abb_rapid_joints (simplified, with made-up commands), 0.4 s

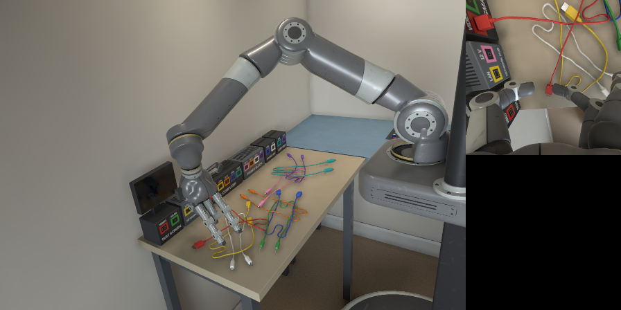R joints -15 52 41 88 -70 72 -116, 546 374 77, 11 -15 -98, -98 17 -14, 30, tips 0 -28 158, 30 125 157, 0 26 161, -30 125 157. Torso joints 745. Base. Camera -143 940 653, 63 -67 -40, -76 -64 -13
MoveAbsJ [-14.8,51.8,41.3,88.0,-69.7,72.2,-116.1], v10, fine, tool0;
g_MoveTo 29.9;
Set_thumb [0.0,-27.6,157.7];
Set_index [30.3,124.6,156.6];
Set_middle [0.0,25.7,160.5];
Set_ring [-30.3,125.0,156.7];
Set_torso [745.5];
Set_base [0.0,0.0,0.0];

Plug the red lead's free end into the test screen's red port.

MoveAbsJ [-10.7,59.4,46.9,84.4,-66.4,68.3,-128.2], v150, fine, tool0;
g_MoveTo 29.8;
Set_thumb [0.0,-28.0,157.4];
Set_index [30.3,125.4,156.4];
Set_middle [0.0,25.6,160.6];
Set_ring [-30.3,124.9,156.8];
